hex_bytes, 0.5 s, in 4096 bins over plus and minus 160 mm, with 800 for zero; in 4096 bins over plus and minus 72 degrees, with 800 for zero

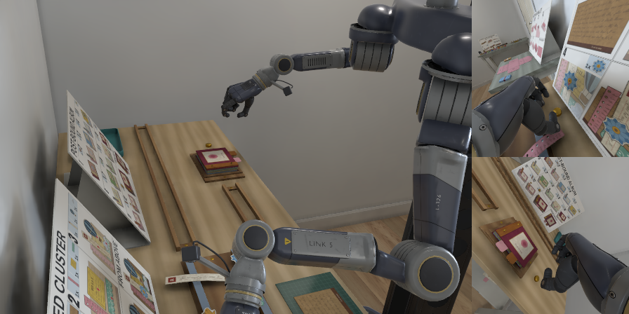R 9 498 1301, -34 93 15, -79 -20 -57, 20, tips 16 23 106, 17 72 107, 6 44 74, -10 40 66, -21 39 59. L -17 598 405, -35 89 -28, -19 22 96, 21, tips 16 -22 107, 17 -72 107, 6 -43 74, -10 -40 66, -22 -39 60. Base. Camera 639, 2 44 90, 100 -4 0

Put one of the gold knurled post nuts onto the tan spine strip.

800800800800800800CC58008008008008008008008008008008008008008008007C880D8BC7456A97FAC89800800800800800800800800800800800800800800800800800800
